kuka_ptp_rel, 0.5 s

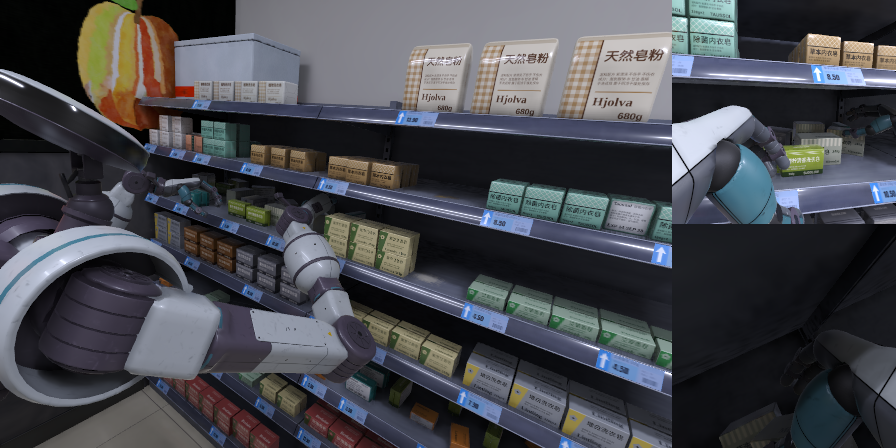R joints 91 21 -55 101 -9 -57 116, 916 91 1219, 70 65 -29, 70 -54 47, 76, tips 22 10 153, 30 106 154, 6 106 154. L joints 42 50 23 126 73 -67 36, 647 367 1190, 42 -60 -68, -89 -11 -45, 51, tips 22 -23 153, 30 -93 155, 6 -94 154. Torso joints 422. Base. Camera -99 -693 1501, 80 54 -26, 58 -81 10

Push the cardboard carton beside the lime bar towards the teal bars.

R: PTP_REL {A1 -5.96, A2 0.90, A3 0.72, A4 14.79, A5 -12.16, A6 -12.44, A7 3.15}
R: GRIP(74.6)
R: SET_thumb({thumb_x -0.1, thumb_y 1.1, thumb_z 0.0})
L: PTP_REL {A1 9.45, A2 -8.81, A3 -16.49, A4 6.22, A5 -33.63, A6 0.27, A7 16.41}
L: GRIP(50.4)
